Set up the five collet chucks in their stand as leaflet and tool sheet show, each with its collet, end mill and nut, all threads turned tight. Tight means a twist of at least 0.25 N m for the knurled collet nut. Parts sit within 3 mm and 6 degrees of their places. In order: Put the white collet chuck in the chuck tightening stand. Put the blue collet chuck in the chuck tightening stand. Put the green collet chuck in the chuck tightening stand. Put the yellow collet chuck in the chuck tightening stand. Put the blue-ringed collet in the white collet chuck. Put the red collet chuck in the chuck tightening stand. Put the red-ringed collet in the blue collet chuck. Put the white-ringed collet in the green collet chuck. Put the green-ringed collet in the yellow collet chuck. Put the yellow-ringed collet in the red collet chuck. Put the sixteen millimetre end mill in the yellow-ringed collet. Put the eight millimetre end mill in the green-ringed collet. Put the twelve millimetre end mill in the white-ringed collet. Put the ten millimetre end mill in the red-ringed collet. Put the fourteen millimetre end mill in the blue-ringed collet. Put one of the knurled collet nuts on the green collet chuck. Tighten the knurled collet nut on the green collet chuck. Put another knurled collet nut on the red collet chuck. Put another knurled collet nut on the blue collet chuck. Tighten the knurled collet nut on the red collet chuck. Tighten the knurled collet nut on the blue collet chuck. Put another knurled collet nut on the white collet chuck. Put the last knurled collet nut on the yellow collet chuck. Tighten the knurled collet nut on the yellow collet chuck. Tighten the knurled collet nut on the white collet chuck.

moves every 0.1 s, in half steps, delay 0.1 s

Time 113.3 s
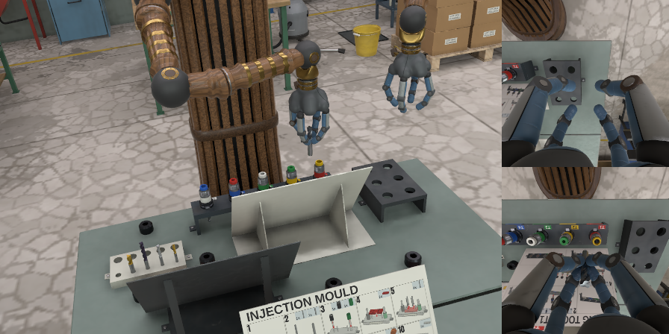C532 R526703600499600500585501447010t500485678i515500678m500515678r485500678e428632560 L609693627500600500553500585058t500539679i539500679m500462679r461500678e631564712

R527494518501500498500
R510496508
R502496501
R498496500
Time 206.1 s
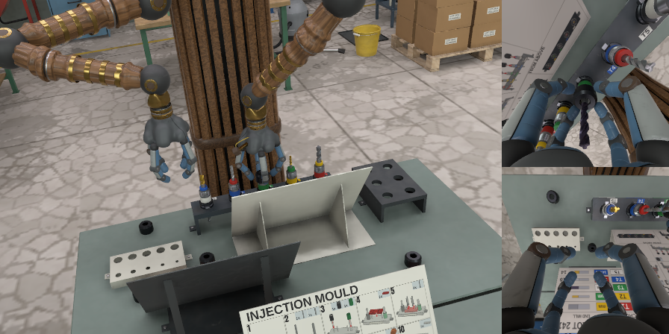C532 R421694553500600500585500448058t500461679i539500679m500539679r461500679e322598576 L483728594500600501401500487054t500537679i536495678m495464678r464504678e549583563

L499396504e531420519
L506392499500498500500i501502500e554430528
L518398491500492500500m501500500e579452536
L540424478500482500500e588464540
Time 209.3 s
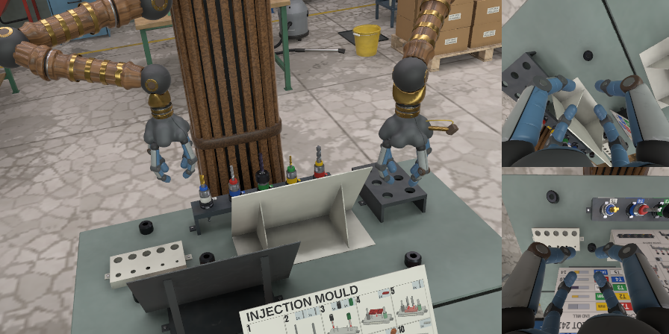C532 R421693553500600500585500448058t500461679i539500679m500539679r461500679e322598576 L580695524500600500545500411058t500539679i539500678m500462679r461500678e618575608

L532582478500482500500e490572476
L514602490498492499500e485574473
Re503504497 L504608499e484574475
L497608503e483582480
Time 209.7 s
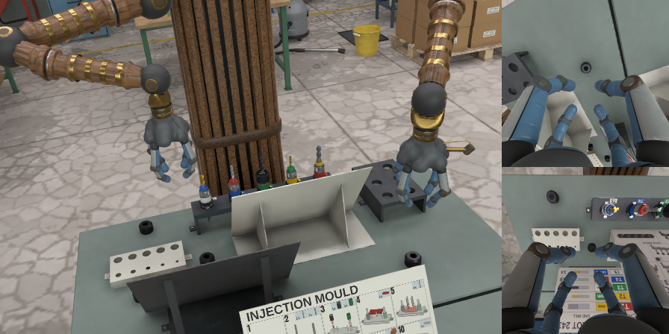C532 R421693553500600500585500448058t500461679i539500679m500539679r461500679e322598576 L588712518499600501558501419058t500539679i539500678m500462679r461500678e616587604

L497608503e479582481
L497608505e474580480
L499600502e474584486
L499582502e482586502
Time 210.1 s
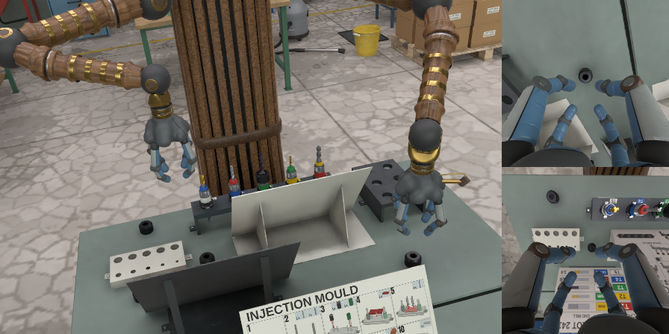C532 R421693553500600500585500448058t500461679i539500679m500539679r461500679e322598576 L588735518499600501558501419058t500539679i539500678m500462679r461500678e612604600

L497558503
L499534502
L499516502
L499506502
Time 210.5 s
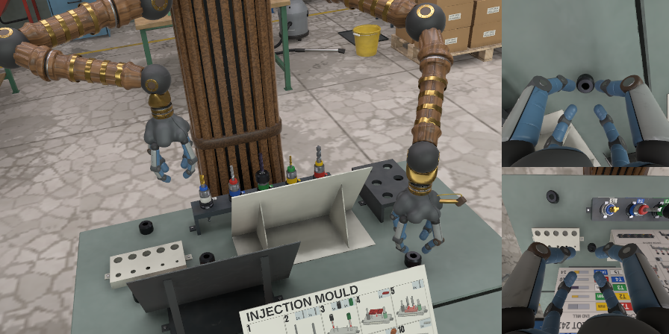C532 R421693553500600500585500448058t500461679i539500679m500539679r461500679e322598576 L588749518500600500558501419058t500539679i539500678m500462679r461500678e609617600

hold
hold
hold
hold
hold
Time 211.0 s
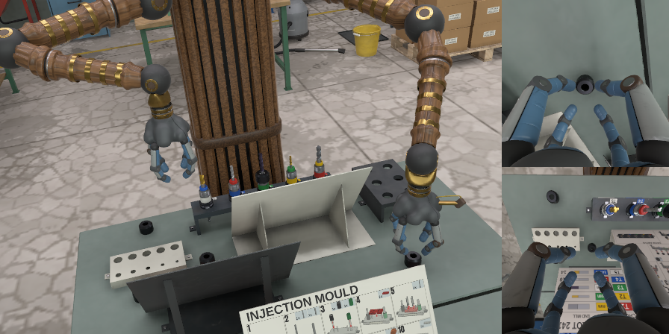C532 R421693553500600500585500448058t500461679i539500679m500539679r461500679e322598576 L588750518500600500558500419058t500539679i539500678m500462679r461500678e609618600

L499498502
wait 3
L501512504500486500500t500499500i499500500m500502500r501500500
L503528503500474500500t500496498i494500498m500506498r506500498
L502544501500480500500t500499500i499500500m500502500r501500500
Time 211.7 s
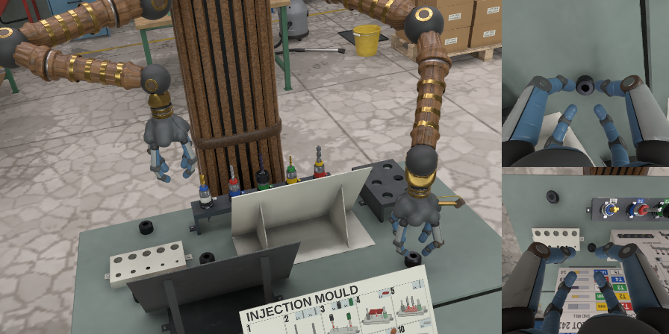C532 R421693553500600500585500448058t500461679i539500679m500539679r461500679e322598576 L588753518500600500564500423056t500538679i538500678m500462679r462500678e608619600

L502552501t500498501i499500501m500501501r501500501
L499550502t500498501i498500501m500502501r502500501e470540489
L499538502t500496501m500504501
L500518502498498499500t500495500i495500500m500505500r505500500
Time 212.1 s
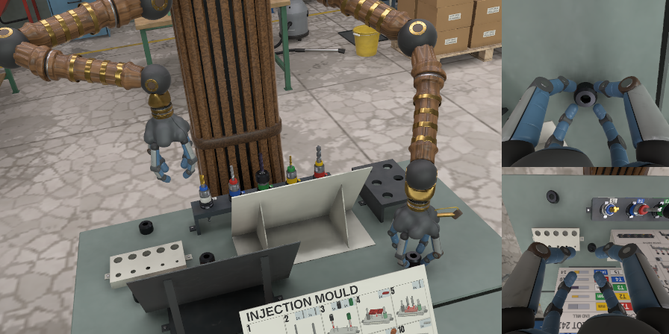C532 R421693553500600500585500448058t500461679i539500679m500539679r461500679e322598576 L588763518500600500568500427050t500535679i536500679m500465679r465500679e604627599

Lt500496500i496500500r504500500
L500498502t500491496i488500495m500513494r512500495
Lt500483491i476500488m500525487r523500488
L500498502t500483491i475500487m500526486r523500488
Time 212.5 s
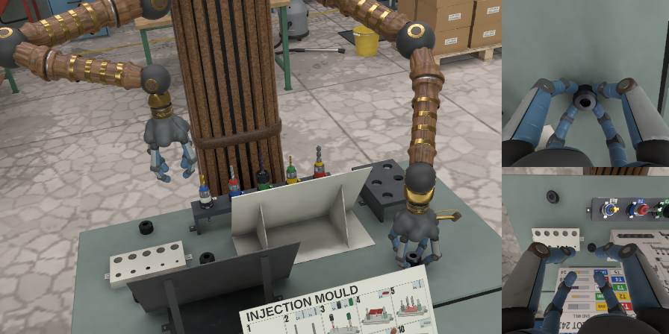C532 R421693553500600500585500448058t500461679i539500679m500539679r461500679e322598576 L588765518500600500569500427043t500532679i532500678m500469679r469500678e603629599

L500496502500502500500t500486492i479501489m501522488r519500490
L500490502t500487493i480501490m501521489r518499491
L500480502i481501490
L500454502t500484492i478501488m502523488r521499489
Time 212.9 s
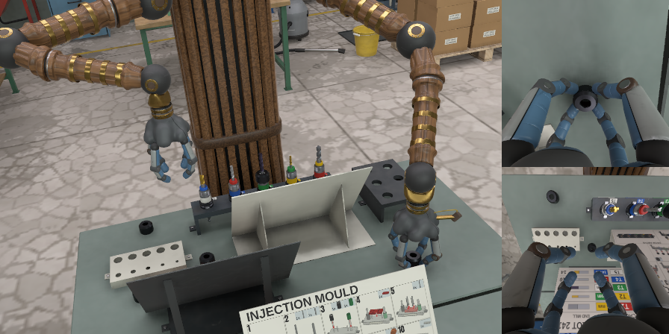C532 R421694553500600500585500448058t500461679i539500679m500539679r461500679e322598576 L588764518500600500568500427042t500531678i531500678m499470678r470501677e603629599

L499426504t500483491i476501487m502525486r523499488e523450501
L500406502t500482491i475501487m502526486e527434502
L500398502e526434504
L500396502i474501486m502527486r524499487e525436508
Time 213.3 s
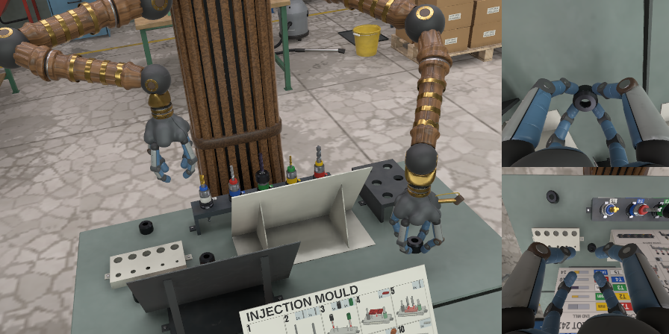C532 R421694553500600500585500448058t500461679i539500679m500539679r461500679e322598576 L588748518501600499568499427042t500531678i531500678m499470678r470501677e609618600

L499396502e520436507
L499398502e516438506
L498396500e512438505
L500396502e510440506
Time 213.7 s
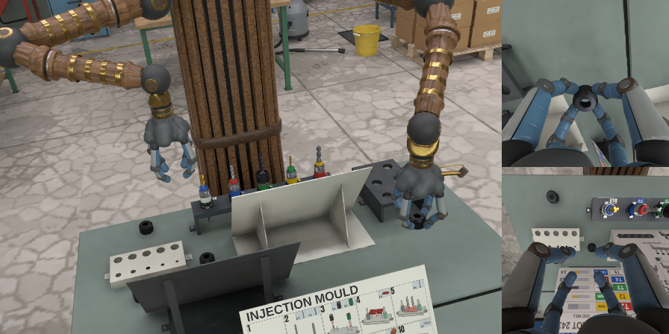C532 R421693553500600500585500448058t500461679i539500679m500539679r461500679e322598576 L588726518501600499568499427042t500531678i531500678m499470678r470500677e615602603

L500396502e510444508
L499400504e506446507
L499404504e504448507
L499422502e501464504
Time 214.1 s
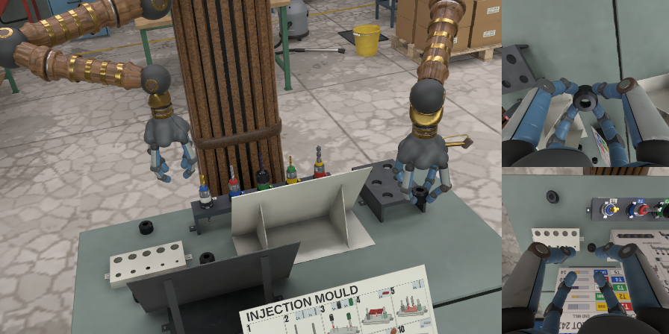C532 R421694553500600500585500448058t500461679i539500679m500539679r461500679e322598576 L588704518501600499568499427041t500531678i531500678m499470678r470500677e618587607

L500444502e498474500
L500468502
L500480500
hold
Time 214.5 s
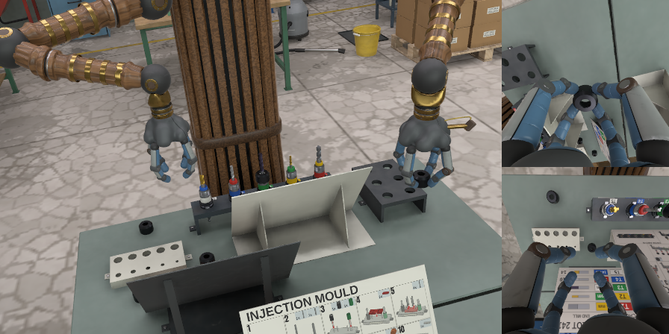C532 R421693553500600500585500448058t500461679i539500679m500539679r461500679e322598576 L588694518500600500568500427041t500531678i531500678m499470678r470500677e619579609

hold
hold
L499496504
hold
B491500499
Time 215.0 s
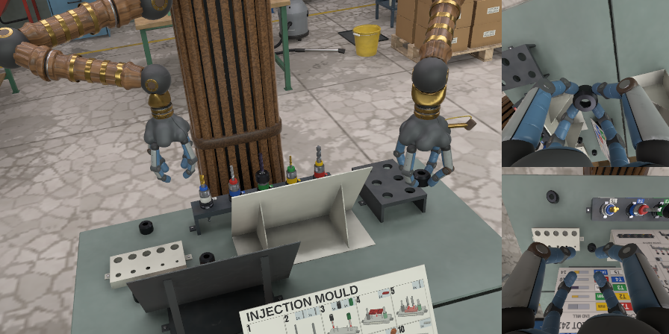C532 R421693553500600500585500448058t500461679i539500679m500539679r461500679e322598576 L588693518500600500568500427041t500531678i531500678m499470678r470500677e619579609

L500498502 B476500498
B464499498
B462499498
B470500498
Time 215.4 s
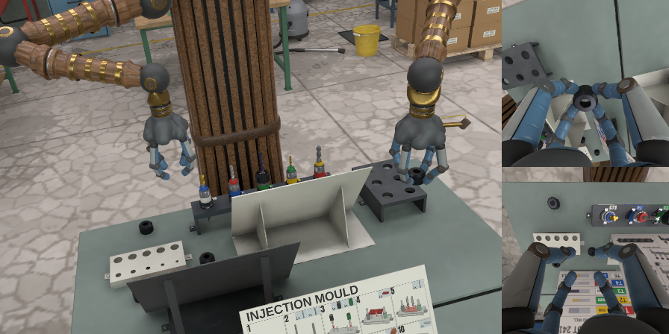C532 R419694561500600500585500447058t500461679i539500679m500539679r461500679e319598586 L586694525500600500568500426041t500531678i531500678m499470678r470500677e617579617

Li474502486m503526486r523499488 B485500499
hold
hold
hold
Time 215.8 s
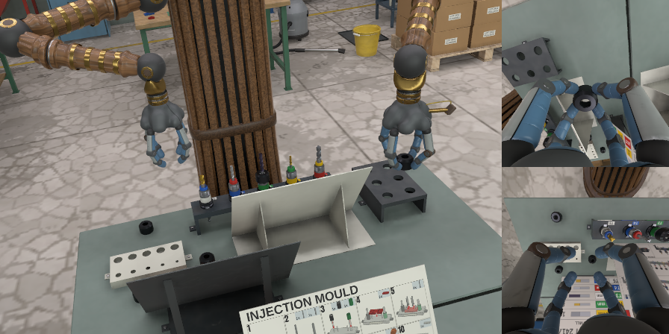C532 R416693572500600499585499447058t500461679i539500679m500539679r461500679e317599594 L583692535500600499568499426042t500531678i531500678m500470678r470500677e614580624

hold
hold
hold
hold
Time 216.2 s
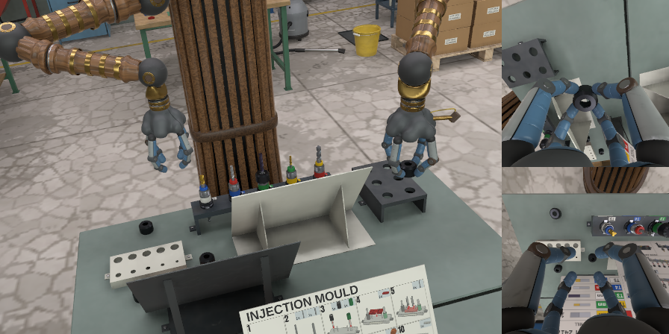C532 R416694569500600500585500447058t500461679i539500679m500539679r461500679e317598593 L583694532500600500568500426042t500531678i531500678m500470678r470500677e615579624

hold
hold
R488526468 L480502528500490500500t500483492i475501487m502525487r522499489
R473552443 L456500564500480500500t500484492i477501488m502523488r520499490e511480520
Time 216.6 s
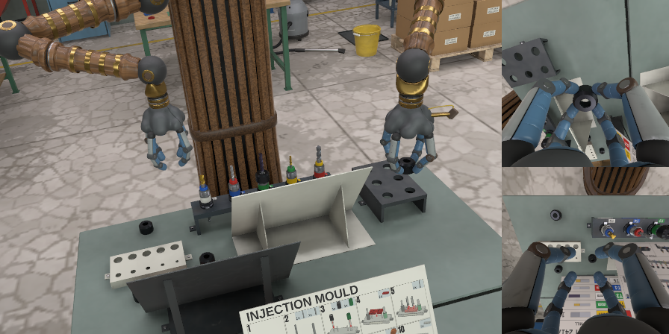C532 R416694570500600500585500447058t500461679i539500679m500539679r461500679e317598594 L583693533500600500568500426042t500531678i531500678m500470678r470500677e614579624

R467562432 L443500584500474500500t500485493i478501489m503522489r518499491e512474524
R466564428 L437500588500472500500t500486493i479501489m503521489e509476520
R465568424 L439502587500472500500t500487494i480501490m503520490r517500492e506480515
R466568420 L441506585500472502500r516500492e506482515
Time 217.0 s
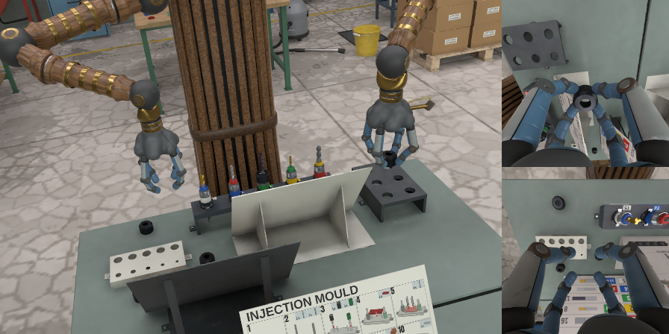C532 R410706555500600501585500447058t500461679i539500679m500539679r461500679e318604593 L572694548501600499580499440042t500531678i531500678m500470678r470500677e617573629

R468568419 L440506583500472502500m502519491r516500493e502488510
R468568419 L440506583502472501500i480500490r515500493e501492506
R468568421 L441504585502472501500e498494500
R467568424 L439504587502472501500
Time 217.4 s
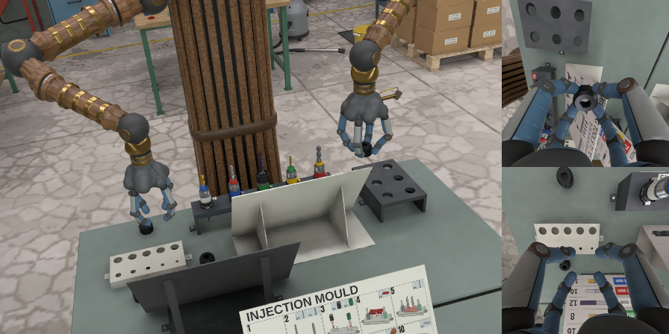C532 R403722537500600501585500447058t500461679i539500679m500539679r461500679e322612591 L559696566501600499591499458042t500531678i532500678m500470678r470500677e618569633

R467568424 L439504587500472502500
R466566422 L439506585500472502500e499512494
R468566421 L441508585502472501500t500488494i481501491m502518491e497516488
R471564425 L442510582502472501500e499526488
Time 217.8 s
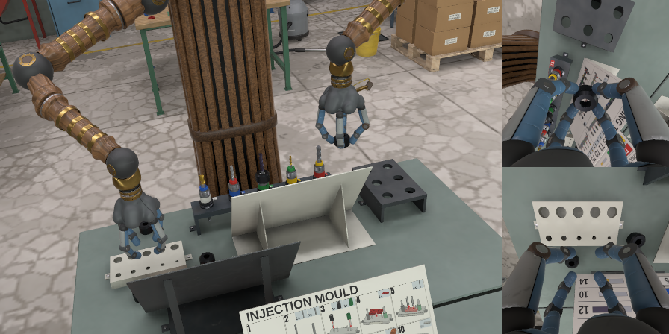C532 R395737520500600501585500447058t500461679i539500679m500539679r461500679e329621586 L546697585500600499598499479042t500531678i532500678m500470678r470500677e619569633

R476552436 L447518577502474501500e498538484
R483538455 L453528567500478500500
R489522474 L470530545500486500500
R493510487 L485528524502494501500
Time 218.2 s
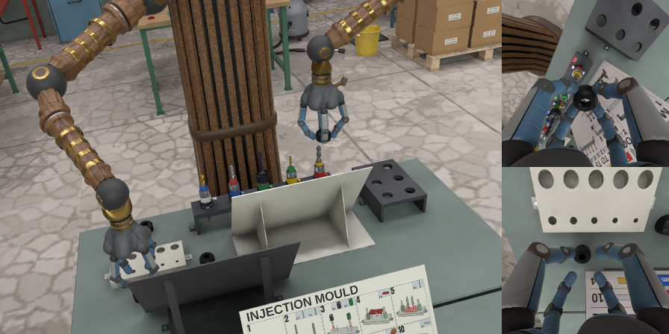C532 R390750506501600501585500447058t500461679i539500679m500539679r461500679e337629582 L534701601501600499600499498042t500532678i532500678m500470678r470501677e618577630

R499502496 L497518511502498501500
L500510506500498500500
hold
hold
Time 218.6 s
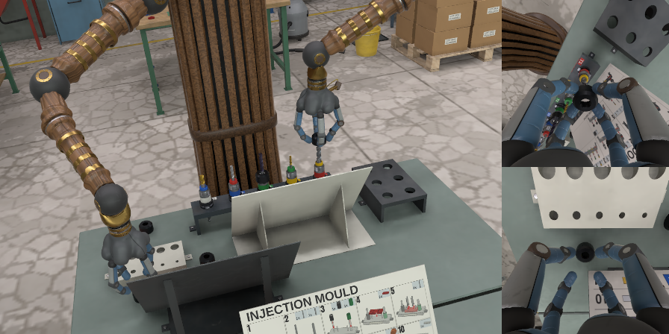C532 R389751504500600500585500447058t500461679i539500679m500539679r461500679e339630581 L532706604500600500600500502042t500532678i532500678m500470678r470501677e618583629

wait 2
L501498504
R503496503
L501500504
L501500504
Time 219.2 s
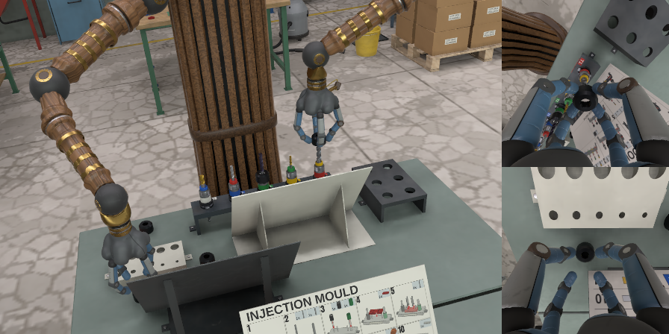C532 R389751504500600500585500447058t500461679i539500679m500539679r461500679e338630581 L532706604500600500600500502042t500532678i532500678m500470678r470501677e618583629

hold
hold
R499516504t500501500i499500500r501500500 L500522506t500482491i474500486m502525487r521500489
R500534506e522522490 L498544509t500481491i472500485m501526486r523500488
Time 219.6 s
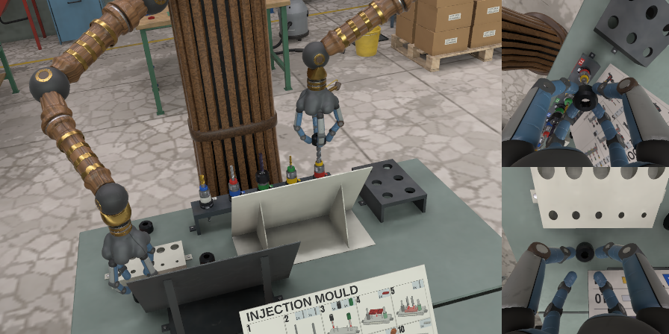C532 R389751504500600500585500447058t500461679i539500679m500539679r461500679e338630581 L532707604500600500600500502042t500531678i532500678m500470678r470501677e618583629

R499546504500500502500e528524489 L498544507i472500484m502527485
R499546502t500503500i497500500m500497500r503500500 L499530504
R501542504500500500500t500505500i494500500m500495500r506500500 L501522504
R501530504t500505500m500495500 L501516504t500482491i473501485m502526486
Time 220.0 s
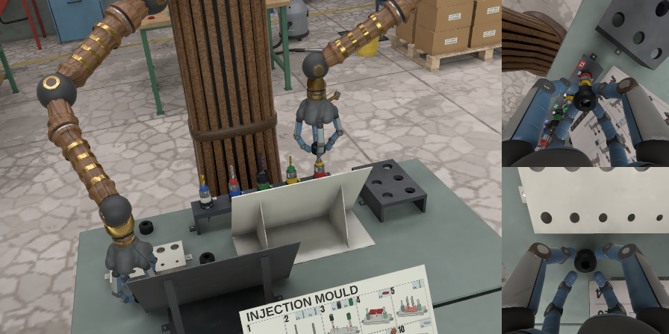C532 R389762505499600501585501447054t500464679i537500679m500537679r463500679e342635580 L531716605500600500600500502041t500531678i531500677m500470678r470501677e618591628

R500514502t500505500i494500500m500495500r506500500
Rt500503499i495500498m500496498r505500498
R500498502t500508496i487500494m500487495r514500494
Rt500514493i479500489m500480490r521500489 L500500502
